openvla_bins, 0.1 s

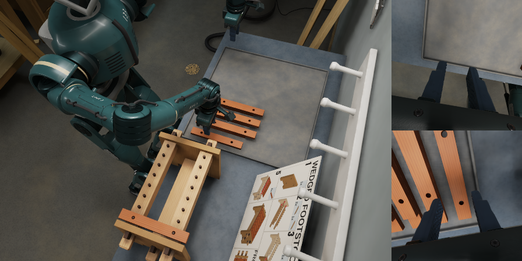R 50 -15 1130, 7 51 86, -38 81 -45, 42. L 151 -373 1223, 7 50 86, -39 81 -44, 30. Base. Camera 1863, -7 -51 -86

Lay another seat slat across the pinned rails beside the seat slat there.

131 133 135 128 128 128 97 128 128 128 128 128 128 69 128 128 128
